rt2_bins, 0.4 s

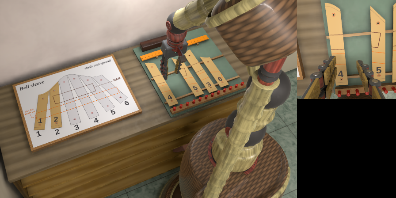R 458 -86 120, 1 1 -100, -34 -94 -1, 45. Base. Camera -182 636 1291, 42 -39 -82, -66 -75 3

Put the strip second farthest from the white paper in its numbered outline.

0 98 60 118 128 129 134 168 128 128 128
